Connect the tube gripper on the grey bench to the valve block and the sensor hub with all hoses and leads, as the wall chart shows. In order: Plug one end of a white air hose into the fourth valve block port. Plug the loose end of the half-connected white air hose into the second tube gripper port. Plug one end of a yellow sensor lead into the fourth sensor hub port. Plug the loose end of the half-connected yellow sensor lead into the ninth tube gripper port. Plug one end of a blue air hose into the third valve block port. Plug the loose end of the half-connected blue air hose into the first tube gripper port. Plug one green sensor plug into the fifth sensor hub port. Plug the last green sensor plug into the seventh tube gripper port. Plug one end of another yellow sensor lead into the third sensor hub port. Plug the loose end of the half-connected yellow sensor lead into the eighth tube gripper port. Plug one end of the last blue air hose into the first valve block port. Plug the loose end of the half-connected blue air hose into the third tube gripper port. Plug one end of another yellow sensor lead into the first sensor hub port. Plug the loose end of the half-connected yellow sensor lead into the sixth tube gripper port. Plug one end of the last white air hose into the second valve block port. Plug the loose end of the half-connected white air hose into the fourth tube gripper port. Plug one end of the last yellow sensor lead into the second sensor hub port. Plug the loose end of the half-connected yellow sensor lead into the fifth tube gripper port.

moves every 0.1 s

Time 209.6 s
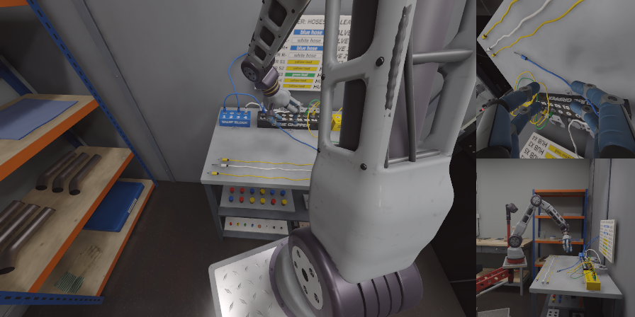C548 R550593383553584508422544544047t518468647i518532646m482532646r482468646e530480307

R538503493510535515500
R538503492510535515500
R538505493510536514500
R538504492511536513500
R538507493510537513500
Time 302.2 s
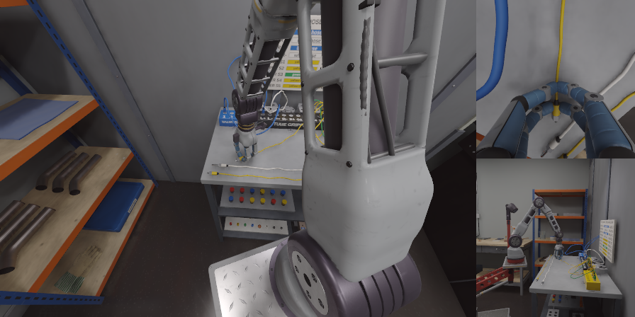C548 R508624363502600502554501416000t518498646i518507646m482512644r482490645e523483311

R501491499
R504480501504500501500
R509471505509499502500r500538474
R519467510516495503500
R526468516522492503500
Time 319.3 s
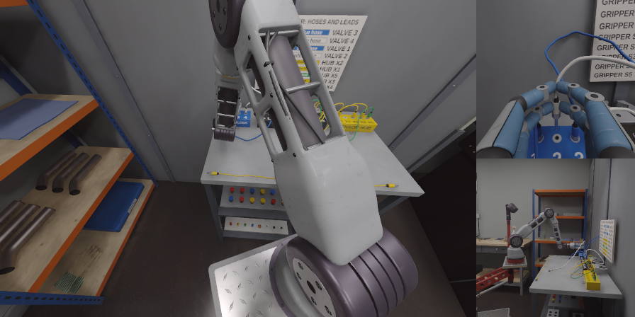C548 R492592429506497600600501494000t519494647i518508646m482512646r482490645e504507333

hold
R500502502500501498500
R499505503500501497500
R499511502500500497500
R500515501
R501514501
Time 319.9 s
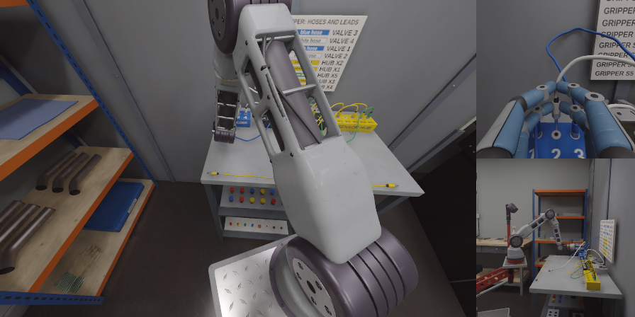C548 R492596429506497600600498494000t519494647i518508646m482512646r482490645e503510335

R500510501
R500509501
R500509501
R500505501
hold
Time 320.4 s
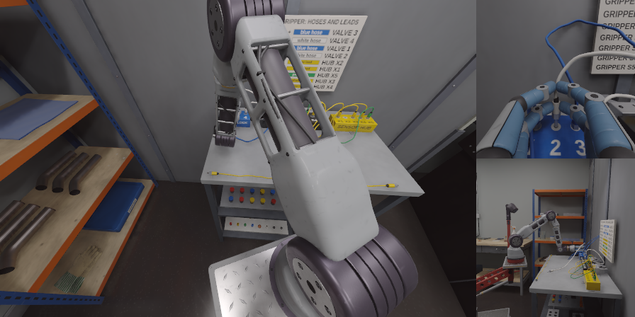C548 R492600430506497600600498494000t519494647i518508646m482512646r482490645e502513337

hold
hold
hold
R500506501
R500511501
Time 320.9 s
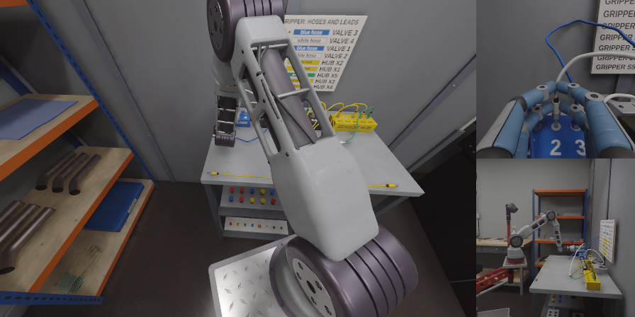C548 R492600430506497600600498494000t519494647i518508646m482512646r482490645e502513338

R500515501
R500517500
R500517501
R501520501
R501521501
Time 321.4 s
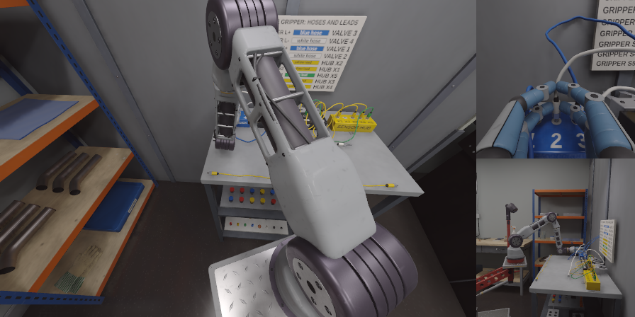C548 R492604430506496600600498494000t519494647i518508646m482512646r482490645e501517340

R500519502
R500515501
hold
R501511502
R501506502
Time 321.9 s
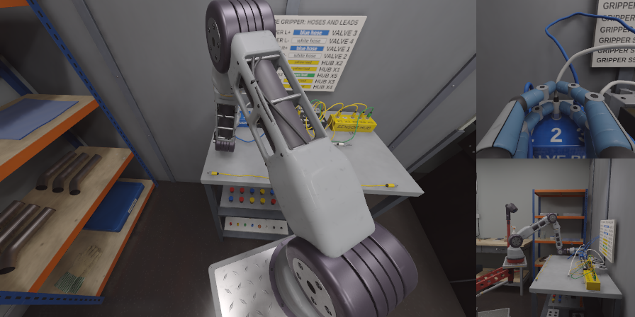C548 R492606430507496600600498493000t519494647i518508646m482512645r482490645e500519341

R501502501
R500499501
R500499502
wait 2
R500500501t500527482i500464475m500465478r500534478
Rt500507493i500485490m500484491r500514492
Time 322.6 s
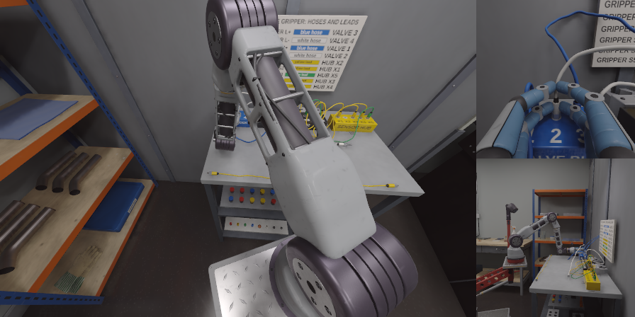C548 R492605429506498600600498494000t519494647i518508646m482512646r482490645e501517340

R500500500t500483499i500513499m500510500r500489500
Rt500475500i500523501m500519501r500480502
R500500498t500474501i500527502m500522502r500477502
R500500495t500485501i500518502m500520502r500479502
R499500488498499499500t500492500i500506500m500519501r500479501
